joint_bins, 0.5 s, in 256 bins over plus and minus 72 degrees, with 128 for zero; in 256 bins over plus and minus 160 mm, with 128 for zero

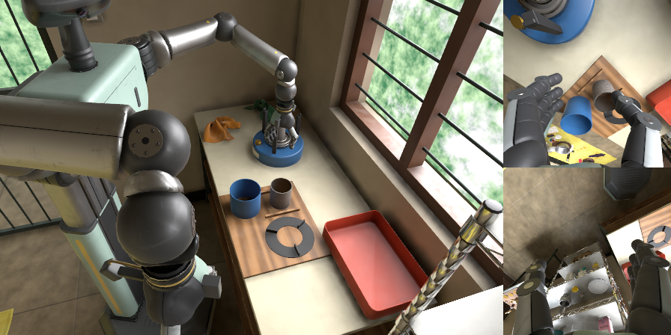R joints -7 139 4 93 -79 48 13, 433 -513 585, 0 0 -100, 0 100 0, 126, tips 0 -75 145, 23 74 147, 0 74 147, -23 74 147. L joints 96 54 -114 89 -71 4 -83, 544 378 236, 0 -1 -100, 88 -47 0, 76, tips 0 48 146, 23 -46 147, 0 -46 147, -23 -46 147. Torso joints 870. Base. Camera 551 -708 1089, -9 73 -68, 99 12 1

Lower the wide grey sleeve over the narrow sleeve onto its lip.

128 129 128 127 127 129 127 255 128 128 128 128 128 128 128 128 128 128 128 128 118 105 129 127 135 123 150 228 128 138 128 128 118 128 128 118 128 128 118 128 125 128 128 128
